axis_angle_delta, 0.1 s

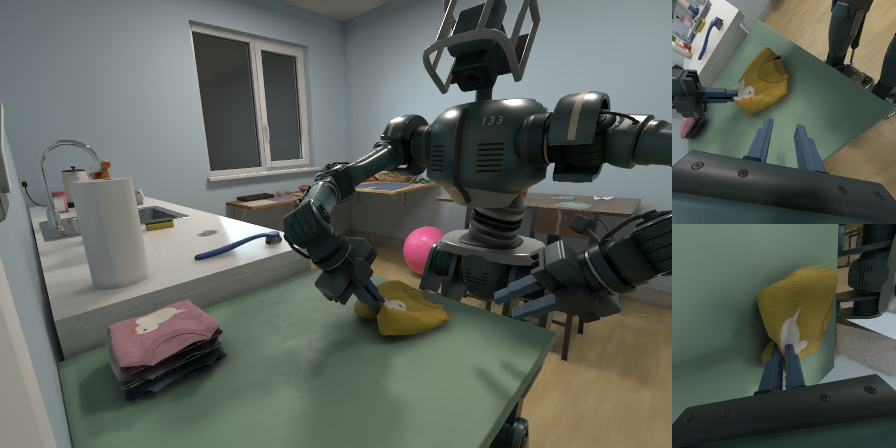R 467 4 899, -57 18 -80, -82 -2 58, 6. L 375 208 927, 1 -79 -62, -50 53 -68, 30. Base. Camera 897 369 1182, -66 -71 -23, -72 69 -5

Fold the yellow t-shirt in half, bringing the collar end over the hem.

right position: 0.6 0.1 -1.0; rotation: 0.00 1.00 0.02 2.0; gripper: 0.7
base: 0.0 0.0 0.0
